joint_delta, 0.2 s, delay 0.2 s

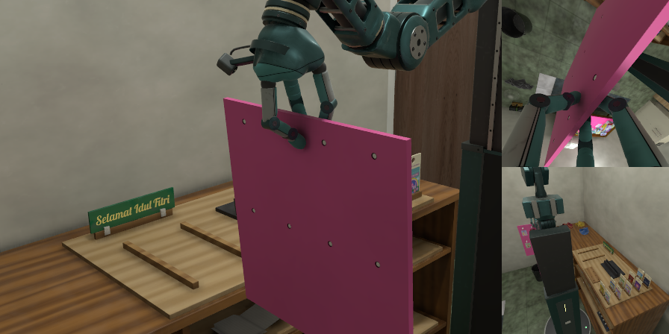R joints -7 63 66 -1 -102 -167, 636 91 448, -22 10 -97, -97 6 23, 1, tips 0 -16 149, 4 2 150, -5 3 151. Torso joints 838. Base. Camera 1223 701 676, -59 -75 -30, -78 63 -4

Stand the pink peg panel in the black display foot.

R501500507501493499555t500536474i458476443m544475439 B492500494
